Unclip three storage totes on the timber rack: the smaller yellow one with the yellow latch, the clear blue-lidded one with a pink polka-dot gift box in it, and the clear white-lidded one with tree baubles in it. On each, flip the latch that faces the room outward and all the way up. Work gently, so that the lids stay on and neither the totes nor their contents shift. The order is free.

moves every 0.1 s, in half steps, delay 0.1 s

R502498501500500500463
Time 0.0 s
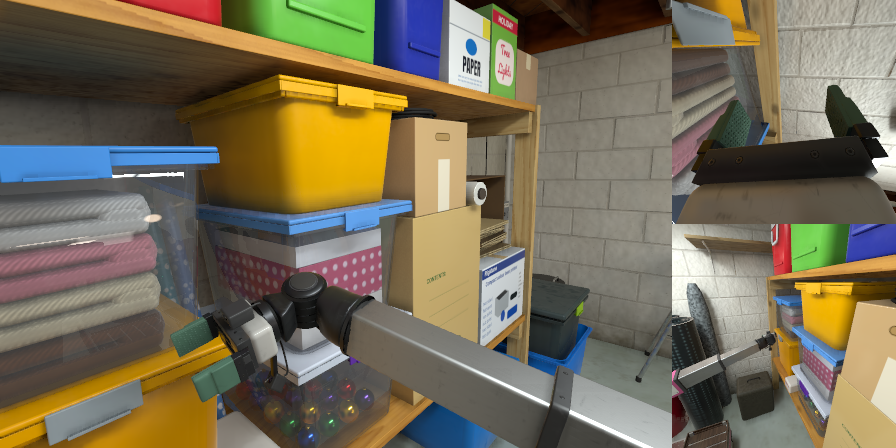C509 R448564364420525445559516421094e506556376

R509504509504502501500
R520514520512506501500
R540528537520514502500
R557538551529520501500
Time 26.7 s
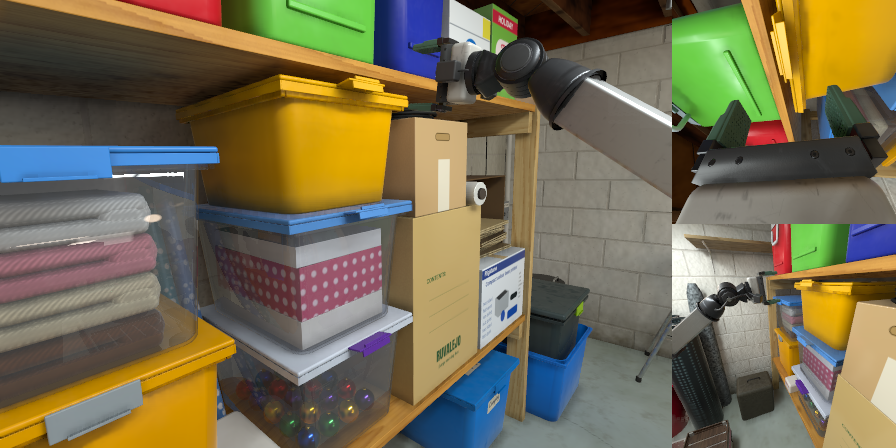C509 R540460436428490569493599507094e587479386

done
